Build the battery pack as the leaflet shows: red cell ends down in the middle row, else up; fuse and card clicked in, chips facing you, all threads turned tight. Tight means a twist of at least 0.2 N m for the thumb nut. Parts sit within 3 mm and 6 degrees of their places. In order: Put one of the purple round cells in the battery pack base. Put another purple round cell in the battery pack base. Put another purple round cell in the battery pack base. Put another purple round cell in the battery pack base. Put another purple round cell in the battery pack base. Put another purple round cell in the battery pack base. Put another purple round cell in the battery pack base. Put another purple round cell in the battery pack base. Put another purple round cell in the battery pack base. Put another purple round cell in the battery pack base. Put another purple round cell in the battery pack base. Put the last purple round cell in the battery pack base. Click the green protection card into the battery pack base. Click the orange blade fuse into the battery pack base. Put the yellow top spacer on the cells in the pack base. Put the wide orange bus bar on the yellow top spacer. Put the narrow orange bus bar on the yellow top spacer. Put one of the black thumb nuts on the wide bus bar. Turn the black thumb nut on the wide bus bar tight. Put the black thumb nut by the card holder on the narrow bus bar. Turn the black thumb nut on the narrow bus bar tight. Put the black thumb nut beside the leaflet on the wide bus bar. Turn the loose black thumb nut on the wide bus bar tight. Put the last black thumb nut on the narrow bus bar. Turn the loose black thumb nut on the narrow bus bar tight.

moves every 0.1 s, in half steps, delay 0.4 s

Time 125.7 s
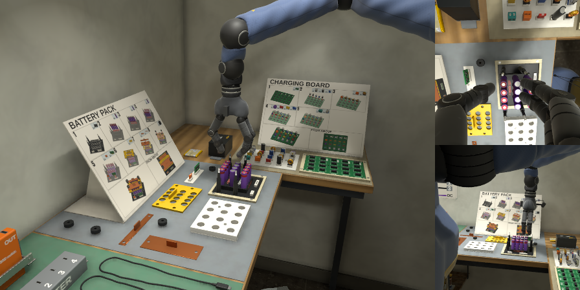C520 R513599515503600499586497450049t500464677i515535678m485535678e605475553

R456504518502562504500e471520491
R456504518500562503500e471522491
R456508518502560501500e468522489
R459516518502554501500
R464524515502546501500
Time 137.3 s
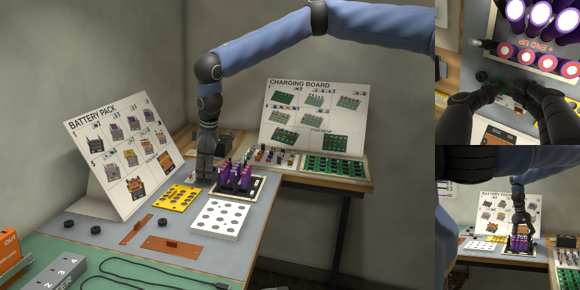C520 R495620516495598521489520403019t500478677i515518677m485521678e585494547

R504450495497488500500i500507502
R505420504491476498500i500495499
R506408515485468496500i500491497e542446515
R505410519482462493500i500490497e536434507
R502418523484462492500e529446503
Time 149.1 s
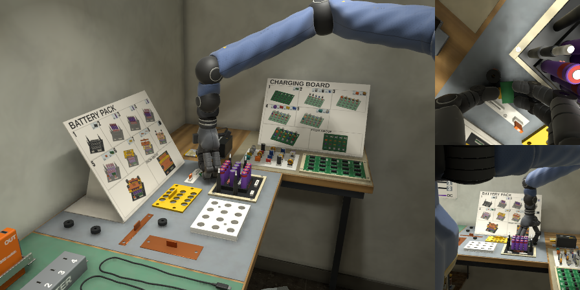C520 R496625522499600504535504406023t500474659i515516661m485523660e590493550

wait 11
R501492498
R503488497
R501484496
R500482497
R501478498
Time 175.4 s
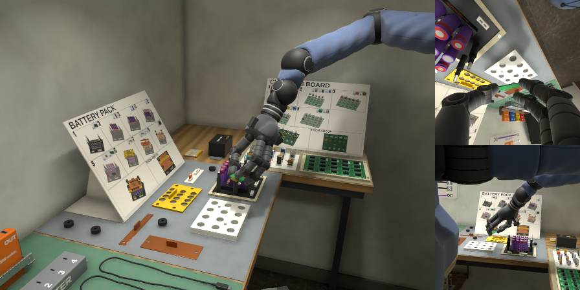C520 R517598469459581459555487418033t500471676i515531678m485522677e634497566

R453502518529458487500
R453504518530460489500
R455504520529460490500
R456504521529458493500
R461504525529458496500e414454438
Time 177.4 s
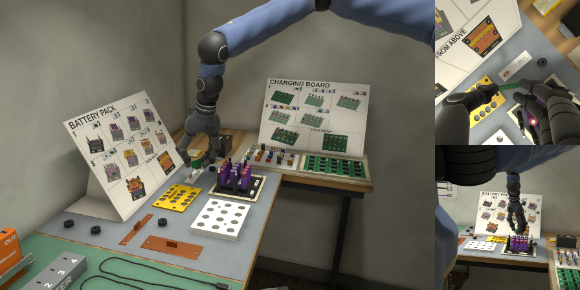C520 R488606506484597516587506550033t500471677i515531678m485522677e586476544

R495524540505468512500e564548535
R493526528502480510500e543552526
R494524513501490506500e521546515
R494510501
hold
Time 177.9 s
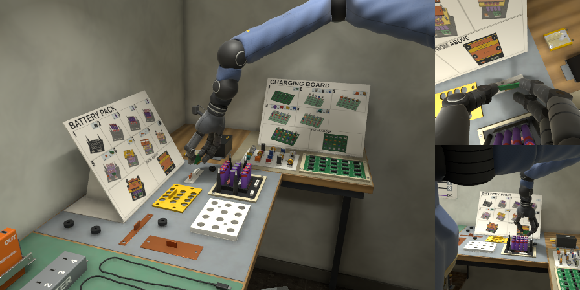C520 R488610522465593515559509580033t500471677i515531678m485522677e606486557

hold
R501496498
hold
hold
hold
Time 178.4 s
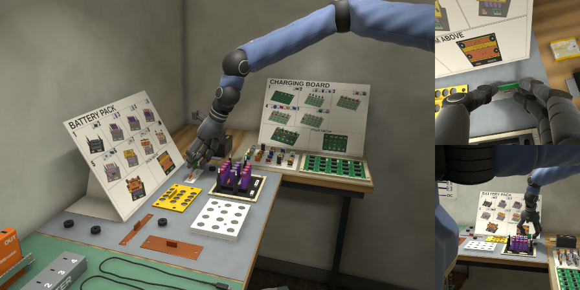C520 R487614525461591513553510584033t500471677i515531678m485522677e609491559

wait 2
R503498497
R503500497499500502500
R504502495
R503502497497498500500
R501500496
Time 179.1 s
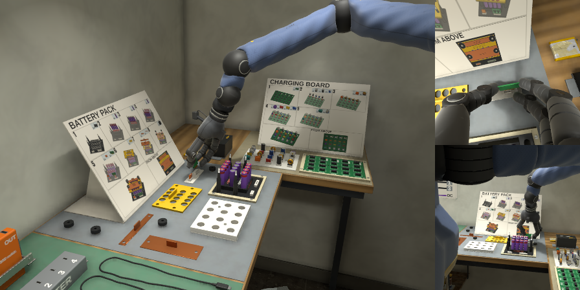C520 R487614525461591513553511584033t500471677i515531678m485522677e609491559

R503500497
R504500495
R503502497
R503502497
R503502497
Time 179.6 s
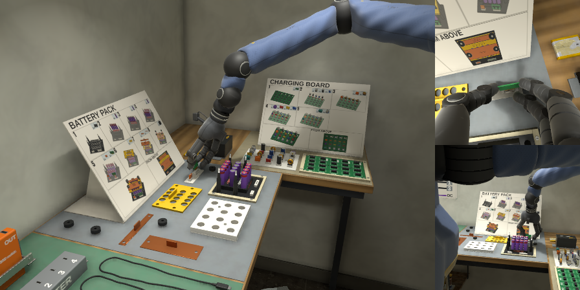C520 R487616524461591511552512585033t500471677i515531678m485522677e610492559

R503500497
R503500497
R503500497
R503502497
hold
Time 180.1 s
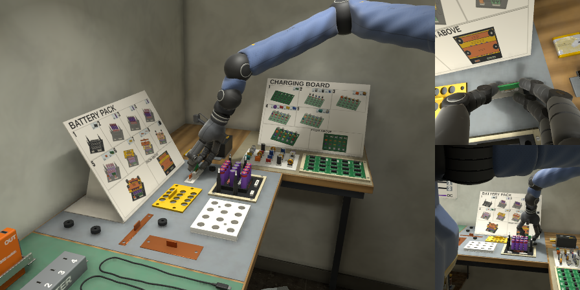C520 R488617524461591511552512585033t500471677i515531678m485522677e610493559

R501500498
R501500498
R503500497
hold
R501496498
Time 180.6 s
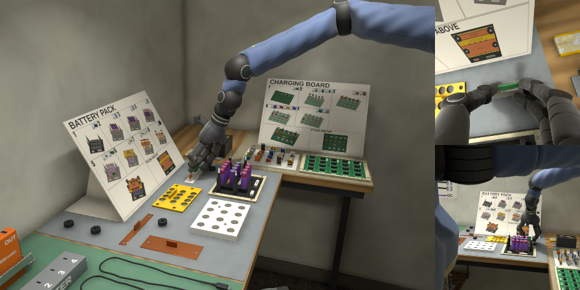C520 R488618524461591511552512585033t500471677i515531678m485522677e610494559

hold
hold
hold
hold
hold
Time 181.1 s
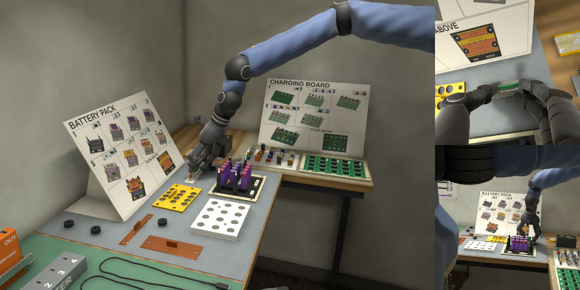C520 R488618524461591511552512585033t500471677i515531678m485522677e610494559

R503496497
R505496497
R505496497
R507496495
hold
R505498497
hold
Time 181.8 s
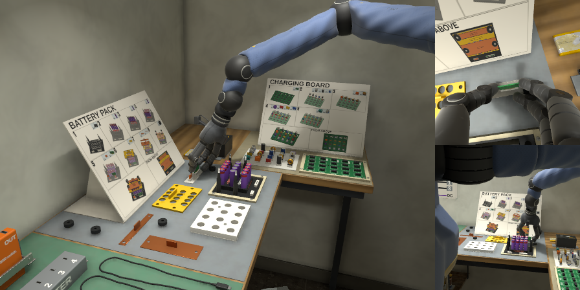C520 R488618524461591511552512585033t500471677i515531678m485522677e611494559

hold
hold
Rt500504499i500494499
R501496498t500501500i500499500
Rt500499500i500501500m500501500
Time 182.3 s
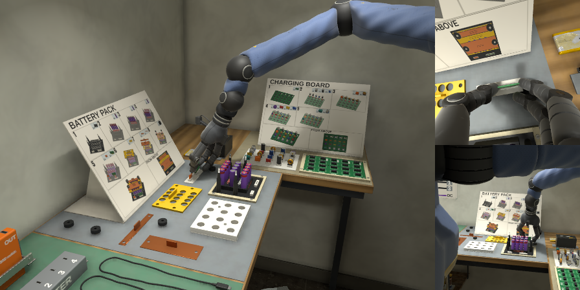C520 R489618524461591511552512585033t500471677i515531678m485522677e611494560

Rt500498500i500503500m500503500
Rt500497500i500504500m500505500
Rt500494500i500506500m500509501
Ri500503500m500509501
Ri500499500m500507501
Rt500499500i500498500m500506501
Rm500505501
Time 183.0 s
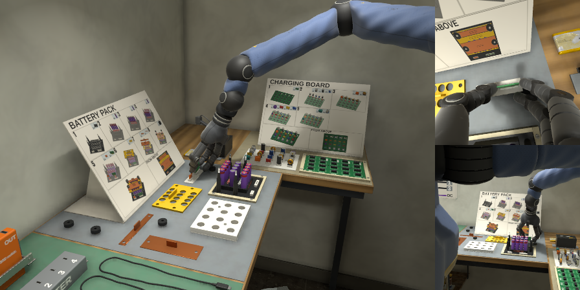C520 R489618524461591511552512585040t500467677i515534678m485526677e611494560

hold
hold
hold
hold
hold
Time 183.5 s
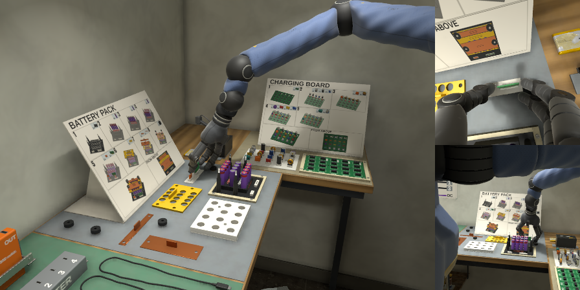C520 R489618524461591511552512585050t500463677i515535678m485535678e611494560

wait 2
R501494498
R501484498
R501472496
R501466496m500499500
R503470497
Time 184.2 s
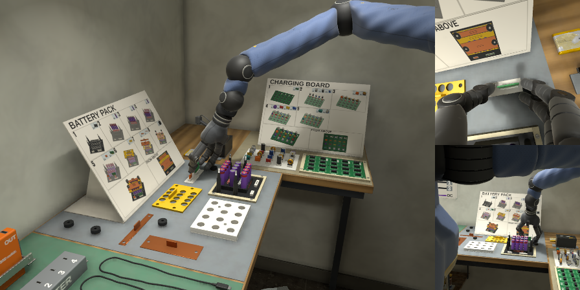C520 R489618524461591511552512585050t500463677i515535678m485536678e611494560

R501482498
hold
hold
hold
hold
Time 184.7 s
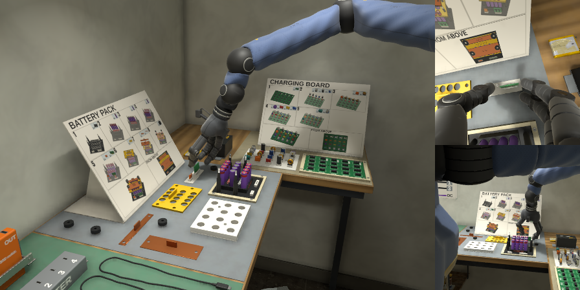C520 R489612524461591511552512585050t500463677i515535678m485535678e613492560

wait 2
R498496499501496496500
R497494500498488490500
R492490501495476481500
R489486504496468473500
R486484501499460467500
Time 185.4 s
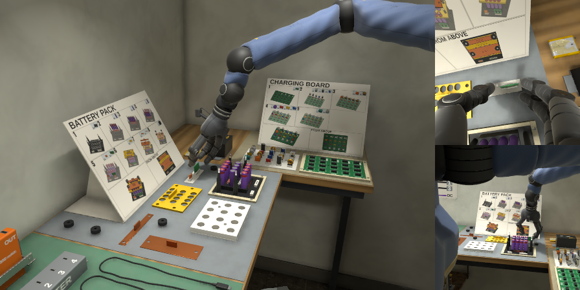C520 R489612524462592511551512585050t500463677i515535678m485535678e612491560

R486484501500458463500e405464452
R486486501503462466500
R487486500503468471500
R494490501504478480500
R497490500503488487500
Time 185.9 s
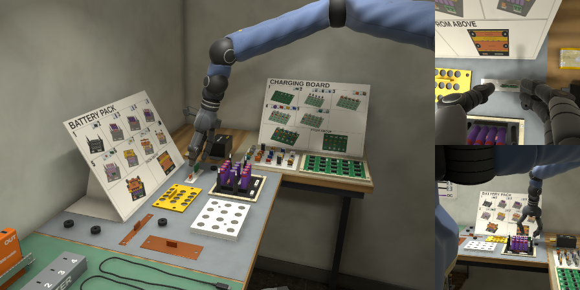C520 R487610525484599499525505597050t500463677i515535678m485535678e598485553

R501494498502494494500
R500496497
hold
hold
hold
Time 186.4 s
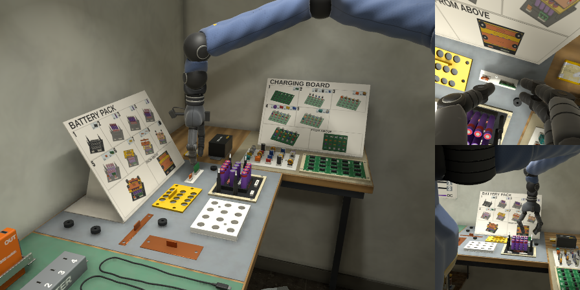C520 R485608526500600500508500600050t500463677i515535678m485535678e585480545

hold
hold
R501508498
R501520498
R501530498
R498532499
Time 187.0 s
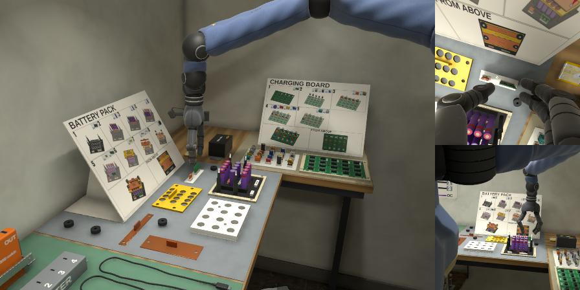C520 R485608525500600500507500600050t500463677i515535678m485535678e585480544

R501526498
R503516497
R503504497
hold
hold
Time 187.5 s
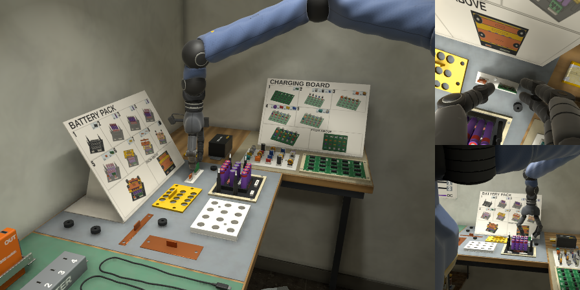C520 R485615526500600500507500600050t500463677i515535678m485535678e583484544

hold
R501498498t500505500i500496500m500495500
Rt500513500i500488500m500487500
Rt500513500i500488500m500487500
Rt500502499i500499499m500499499
Rt500509496i500498498m500493497
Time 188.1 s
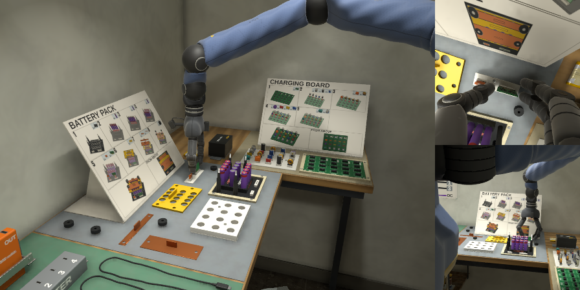C520 R485617526500600500508500600050t500463677i515535678m485535678e583485544

Rt500517492i500493496m500486494
Rt500521492i500488496m500482494
R501496498t500519493
Rt500519493i500493498m500478493
Rt500519494m500477493
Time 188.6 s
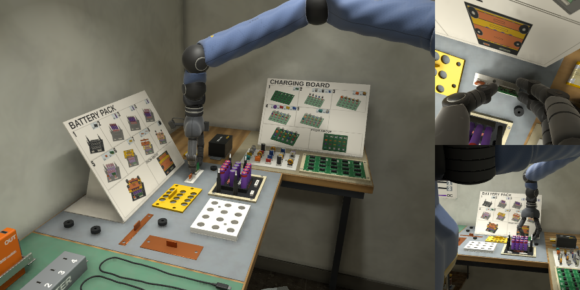C520 R485617526500600500508500600035t500471676i515526677m485531678e583485544

hold
Ri500499500
R503492500
R503480500
R504462501501502498500
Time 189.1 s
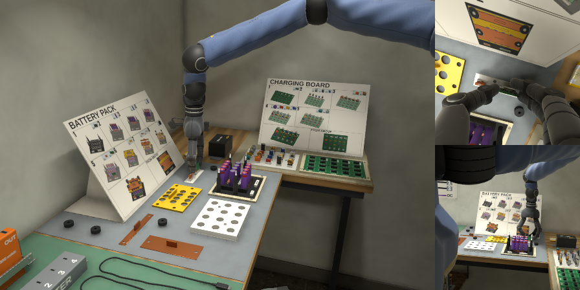C520 R485617525500600500508500600027t500473675i515513673m485532678e583485544

R510436501501508498500
R517416498500518500500e523466506
R531422503500532500500e535472514
R545442506500544500500t500516494m500474492e541484519
R552470510500552500500
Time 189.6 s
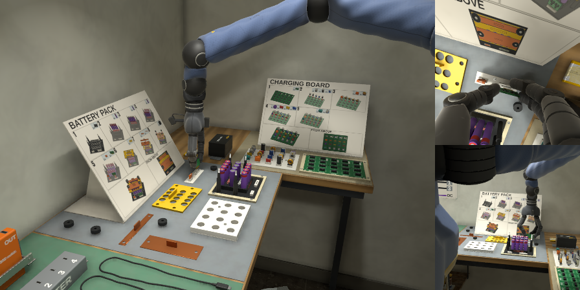C520 R486610526500600500510500599026t500475675i515513673m485533679e585482545

R552490510498556499500
R553502508500558497500
R553506505500558497500
R556504502500556500500
R557504501500556500500
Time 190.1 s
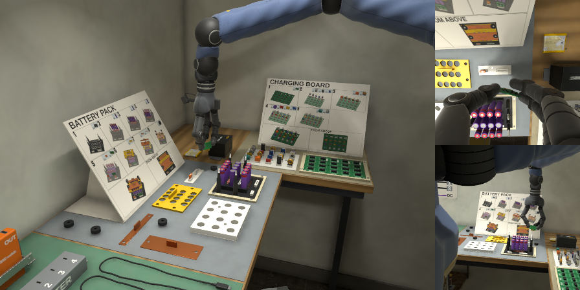C520 R497598528499600500549500587026t500475675i515513673m485533679e598478551

R558506496500558500500e547516521
R556508492498556499500e544514519
R557506491498556499500
R558506486498556499500
R558506483500556500500
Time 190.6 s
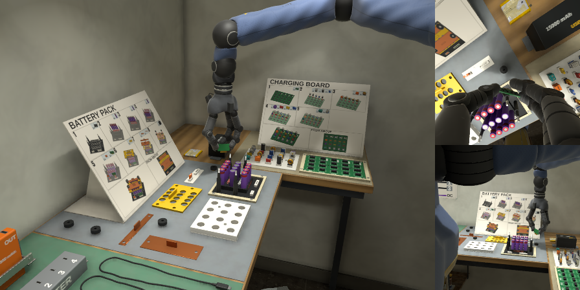C520 R511600529499600501586500550026t500475675i515513673m485533679e611483558

R558506481500556500500
R556506477498556499500e539514512
R555506475498556499500e538512511
R549506473498556499500e528516507
R544508472500558497500e526516509
